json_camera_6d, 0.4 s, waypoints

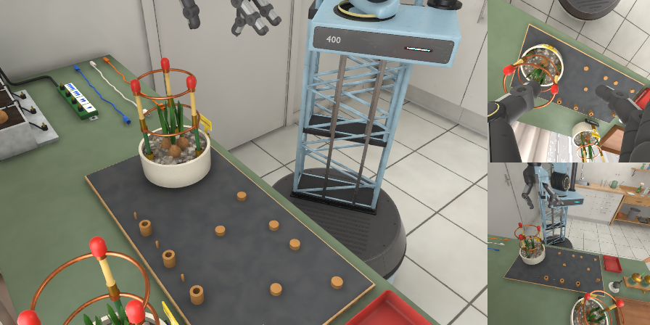R -59 -289 843, 5 79 61, 87 26 -41, 79, tips 0 -52 176, 30 122 160, 0 50 178, -30 124 158. Camera 684, -1 -78 -62
{"arm": {"position": [-0.059, -0.289, 0.843], "rotation": [0.484, -0.548, 0.682, 0.874, 0.261, -0.410], "gripper": 0.079, "thumb": [0.000, -0.052, 0.176], "index": [0.030, 0.122, 0.160], "middle": [0.000, 0.050, 0.178], "ring": [-0.030, 0.124, 0.158]}}

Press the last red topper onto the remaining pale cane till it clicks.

{"arm": {"position": [-0.057, -0.291, 0.844], "rotation": [0.484, -0.552, 0.679, 0.873, 0.259, -0.413], "gripper": 0.080, "thumb": [0.000, -0.053, 0.176], "index": [0.030, 0.126, 0.156], "middle": [0.000, 0.050, 0.178], "ring": [-0.030, 0.125, 0.157]}}
